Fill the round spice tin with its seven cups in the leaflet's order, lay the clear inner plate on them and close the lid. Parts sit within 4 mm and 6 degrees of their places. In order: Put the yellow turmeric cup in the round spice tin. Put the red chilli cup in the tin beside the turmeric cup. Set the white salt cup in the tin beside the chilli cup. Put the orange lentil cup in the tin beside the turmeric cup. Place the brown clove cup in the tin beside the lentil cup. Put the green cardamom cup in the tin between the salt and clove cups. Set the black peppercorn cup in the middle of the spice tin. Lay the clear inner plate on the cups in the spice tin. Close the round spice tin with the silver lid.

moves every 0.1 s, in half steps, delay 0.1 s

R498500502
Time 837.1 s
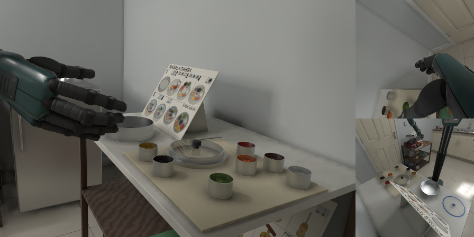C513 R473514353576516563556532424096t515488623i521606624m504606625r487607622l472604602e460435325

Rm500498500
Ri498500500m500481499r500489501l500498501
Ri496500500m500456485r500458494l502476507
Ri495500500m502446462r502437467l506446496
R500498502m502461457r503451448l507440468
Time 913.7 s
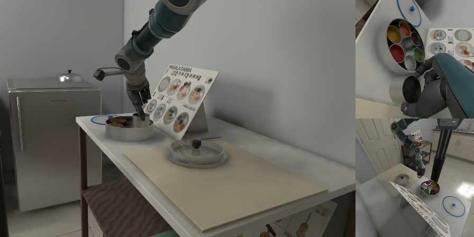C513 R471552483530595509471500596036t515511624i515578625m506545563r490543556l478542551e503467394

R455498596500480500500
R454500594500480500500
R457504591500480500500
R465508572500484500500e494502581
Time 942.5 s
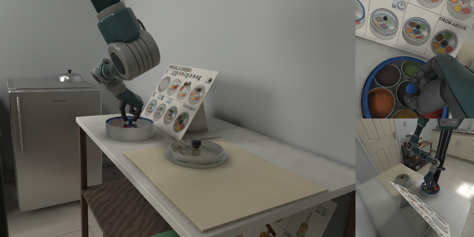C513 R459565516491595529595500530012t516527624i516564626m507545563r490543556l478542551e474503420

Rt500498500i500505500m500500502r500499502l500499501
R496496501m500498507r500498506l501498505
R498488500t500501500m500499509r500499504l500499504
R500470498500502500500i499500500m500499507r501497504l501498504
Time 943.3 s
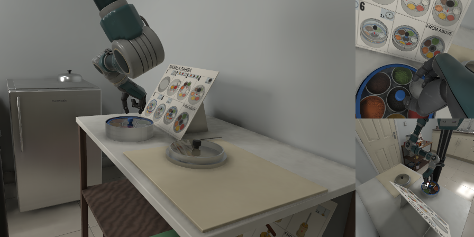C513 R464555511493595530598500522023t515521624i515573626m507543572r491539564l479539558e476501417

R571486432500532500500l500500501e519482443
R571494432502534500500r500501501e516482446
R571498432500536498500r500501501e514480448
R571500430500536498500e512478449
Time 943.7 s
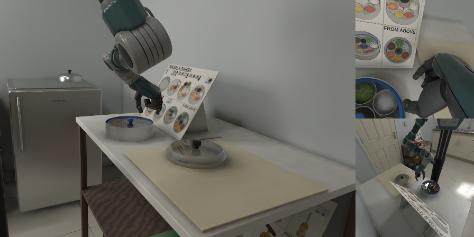C513 R480553496501595532600500498027t515517624i515576626m507543574r490540565l479539559e481497405

R573500431500534498500e513478452
R573500431500534498500e513476454
R573500433500534498500e512474458
R571500432500536500500e511474461
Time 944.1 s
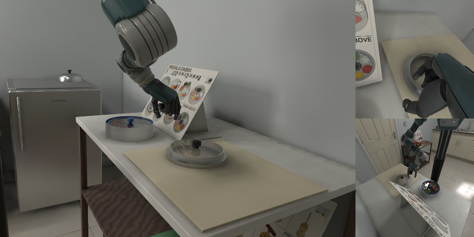C513 R497553481510594531596499472027t515517624i515576626m507543574r490540566l479539559e483492394

R571500432500536500500e510476463
R569504434500534498500e510476467
R565508439500530498500
R550514454500524498500
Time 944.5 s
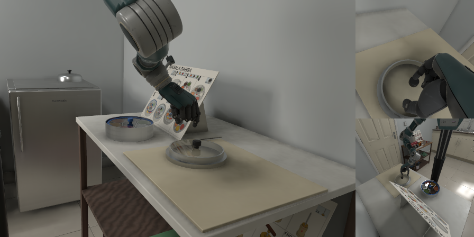C513 R513553466518594529586500448027t515517624i515576626m507543574r490540566l479539559e485487387

R529518470500516500500
R511512486
hold
R498500500
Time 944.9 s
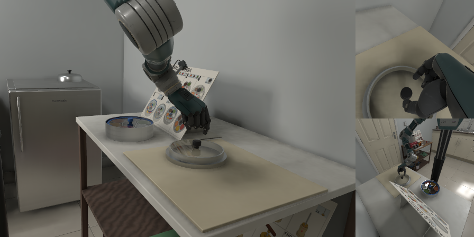C513 R519556460520594527580500440027t515517624i515576626m507543574r490540566l479539559e485486384

hold
R498502502t500503500i500496500
R499522504i500496499
R503542505t501509499i501490498m500501499r500500498l500501499
R501544504t500501500i500498500m499501501r500501500l500500501
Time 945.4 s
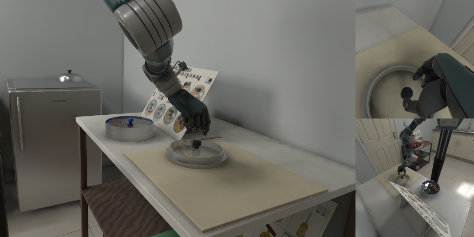C513 R519559461520594527580500440024t515519624i515573625m507543574r490540566l479539559e485487385

R500536502500500498500t500505499i500495499m500500499r500500499l501500500
R498522500t499500501i499501501m500500501r500500501l501500501
Rt500503501i500497501
Rt500503501
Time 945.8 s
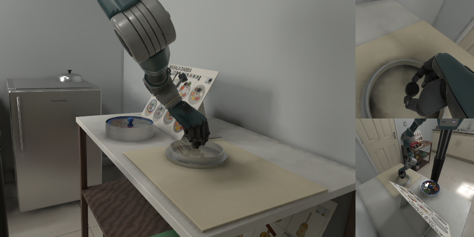C513 R520567461521594527580500440017t515524624i515568625m507543573r490540565l479539559e482490387

Rt500506500i500495500
Rt500506500i500493500
Rt500504499i500496499
Rt500510497i501490497m500500498r500500498l500500499
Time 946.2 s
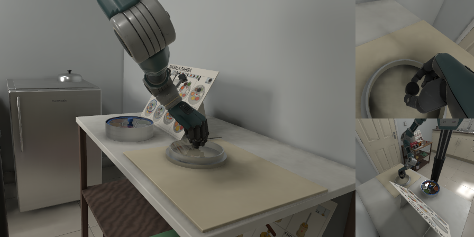C513 R520567461521594527580500440013t515527625i515566626m506544574r490540566l479539560e482490387

Rt501517495i502484495m500500497r500500497l500500497
Rt502519494i503482494m500500497r500500497
R496494499t502519494i503482494m500500497r500500497l501500497
R496486499m500500497r500500497e509490498
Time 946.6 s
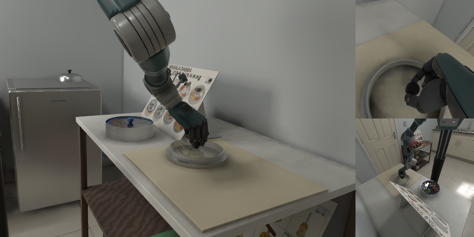C513 R520567461521594527580500440011t515528624i515565626m507544571r490540563l479539557e482490387

R495464503m500500497r500500497l501501498e514484493
R492444508500498500500m500500497r500500497l500500498e517480489
R475426521500492500500
R457420537500486500500m500500497r500501497l500500498
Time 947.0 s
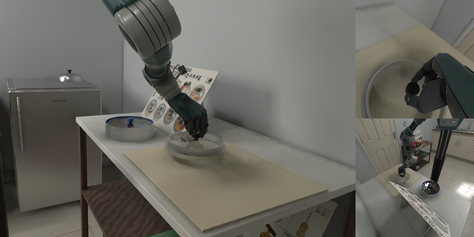C513 R519558462520594527581500441011t515528624i515565626m507544567r490540559l479540554e484488386

R437436553500480500500
R424458563500478500500m500500497l500501498e499518533
R418478570500476500500e493524541
R418488571500474500500m500501498r499501499l500501499e487528546
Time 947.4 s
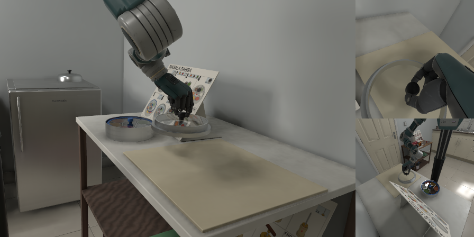C513 R505546474516594530589500454011t515528624i515565626m507544564r490541557l479540552e485489389

R418494570500474500500e485530548
R416498569500474500500e482530551
R416498569500474500500r500502499l500501500e480528553
R416498569500474500500e479526555
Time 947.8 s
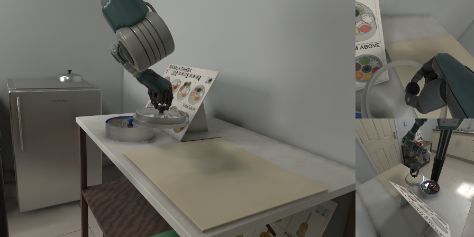C513 R487546490510594532596499472012t515528624i515565626m507545563r490542556l478541551e482495401

R416498571502474500500e479524557
R416498571502474500500e476520558
R419500568500474500500e476518558
R424502563500476500500e475514556
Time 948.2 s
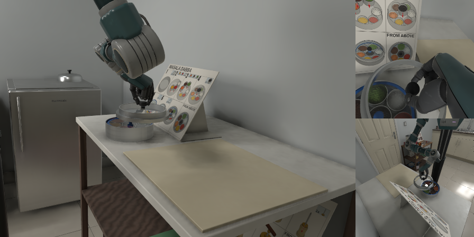C513 R470546506503594533600499491012t515528624i515565626m507545563r490543556l478542551e476501414

R441508550502480500500e480512543
R459510534502486500500e486506527
R478508514
hold
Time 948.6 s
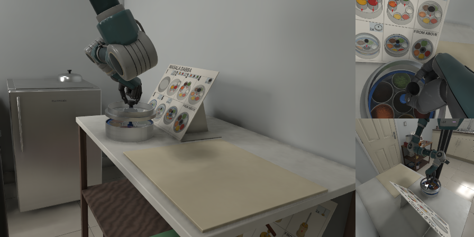C513 R459548515499594534600499504012t515528624i515565626m507545563r490543556l478542551e472504424

R496498499
hold
R498500502
R497516503
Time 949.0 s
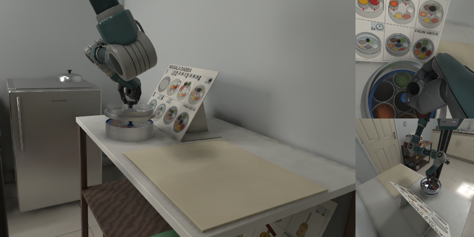C513 R458548515499594534600500504012t515528624i515565626m507545563r490543556l478542551e471504424

R497532503
R498534502
R498528502
R496522501
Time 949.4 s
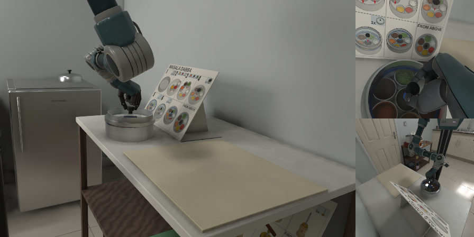C513 R459555516499594534600500504012t515528624i515565626m507545563r490543556l478542551e470505424

R496518499
R498512500
R498508500
Re505498503
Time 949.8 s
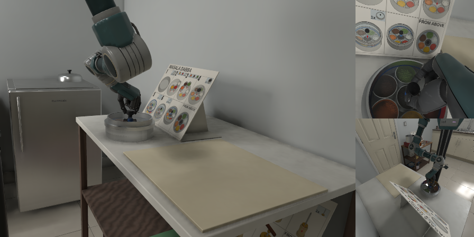C513 R458558516499594534600500504012t515528624i515565625m507545563r490543556l478542551e469505424

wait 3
Rt501509498i502491498
Rt500499500i500499500
Ri500501500
R498500502t500499500i500502500
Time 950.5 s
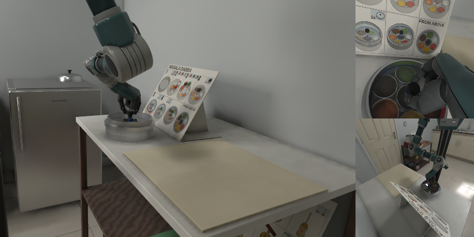C513 R458558516499594534600500504014t515527624i515565626m507545563r490543556l478542551e469505424

R498494500t500499500i500502500
R498486498t500498500i500503500
R498470498t500492500i500508500m500499504r500498503l501498502
R498452500t500488500i500513500m500499506r500499503l500499503
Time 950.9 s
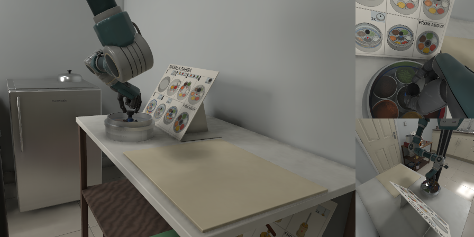C513 R458556516499594534600500504017t514525624i515569626m507545563r490543556l478542551e469505424

R495434495t501484500i500516500m500500506r500498506l501498506e516490502
R491424484t501483500i500517500m499500506r500499503e519488498
R487432458t500482500i500517500m499500505l500500503e517492479
R480450434t500486500i500515499m500499504r500500502l500500502e514496458
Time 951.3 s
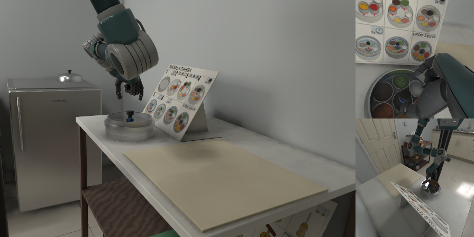C513 R458542514499594534600500504046t515505625i515589626m506544571r490541561l479539557e472503424

R474468418t500485498i500513498m500500502e509498445
R473478414m500500501r500500502e506496438
R473486412r500500502l501500501e505494435
R476488417r500500502e504492439
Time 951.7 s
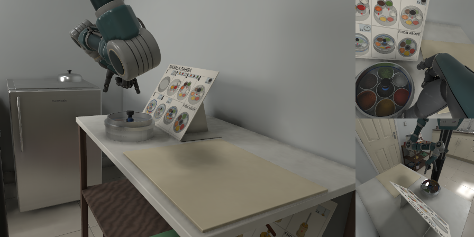C513 R453535496499594534600499504071t515488623i515605624m506544574r490541564l478539559e474502413

R478490433e501492451
R484494453r500499501e500492465
R489498477
hold
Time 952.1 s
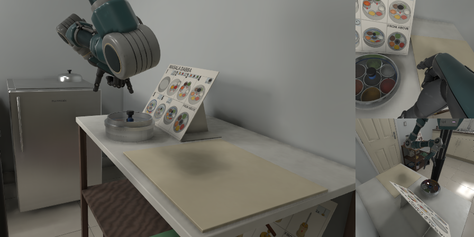C513 R449533483499594534600499504072t515487623i515605624m506544574r490540566l479539559e475501402

hold
hold
hold
hold
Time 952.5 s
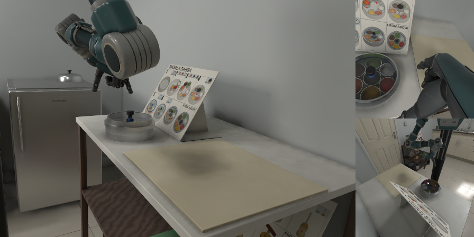C513 R449533483499594534600499504072t515487623i515605624m506544574r490540566l479539559e474501402

hold
hold
R498500500
hold
